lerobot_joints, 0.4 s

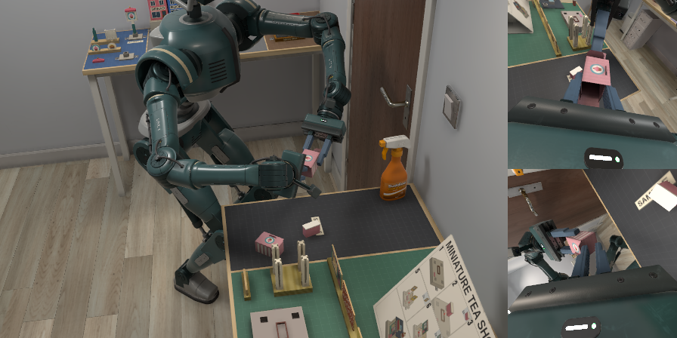R joints 57 54 -41 70 -59 95 16, 507 -288 167, -5 83 -56, -3 -56 -83, 13. L joints 95 3 -108 69 -27 27 -61, 503 -213 163, 1 -87 -49, -100 -2 1, 36. Torso joints 265. Base. Camera 1005 -1358 1060, -41 69 -59, 88 47 -6
{"right_j1.pos": 57.3, "right_j2.pos": 53.6, "right_j3.pos": -40.9, "right_j4.pos": 70.3, "right_j5.pos": -59.2, "right_j6.pos": 95.3, "right_j7.pos": 15.6, "right_grip.pos": 11, "left_j1.pos": 94.6, "left_j2.pos": 2.5, "left_j3.pos": -107.5, "left_j4.pos": 69.4, "left_j5.pos": -27.2, "left_j6.pos": 27.3, "left_j7.pos": -60.7, "left_grip.pos": 33, "t1.pos": 265.0, "forward.pos": 0.0, "left.pos": 0.0, "turn_left.pos": 0.0}

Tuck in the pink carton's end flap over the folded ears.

{"right_j1.pos": 57.3, "right_j2.pos": 53.2, "right_j3.pos": -41.0, "right_j4.pos": 71.8, "right_j5.pos": -59.3, "right_j6.pos": 94.3, "right_j7.pos": 17.0, "right_grip.pos": 11, "left_j1.pos": 94.6, "left_j2.pos": 2.5, "left_j3.pos": -107.5, "left_j4.pos": 69.4, "left_j5.pos": -27.2, "left_j6.pos": 27.3, "left_j7.pos": -60.7, "left_grip.pos": 30, "t1.pos": 265.0, "forward.pos": 0.0, "left.pos": 0.0, "turn_left.pos": 0.0}
